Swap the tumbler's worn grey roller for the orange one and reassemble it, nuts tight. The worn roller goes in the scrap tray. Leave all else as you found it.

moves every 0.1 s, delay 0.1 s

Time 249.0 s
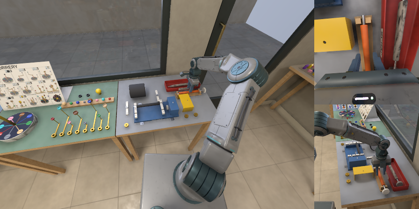C551 R561660416500600500482500598034e579565337

R502502500
R503506500
R504509500500501500500
R503511500
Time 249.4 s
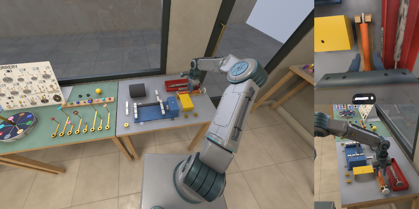C551 R562663416500600500483500599034e579567338

R501513501
R500513500
R500510500
R500507500
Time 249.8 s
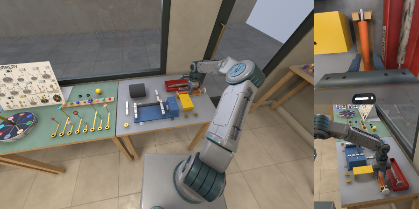C551 R563668416500600500483500599034e580569339

hold
R500501500
hold
hold
R500500500500500500466
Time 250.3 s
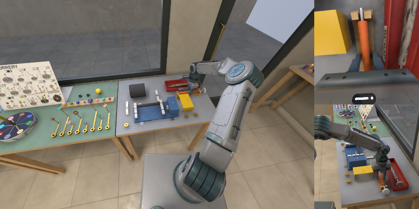C551 R563669416500600500483500599034e580570339

hold
hold
hold
R500497500
R500493500
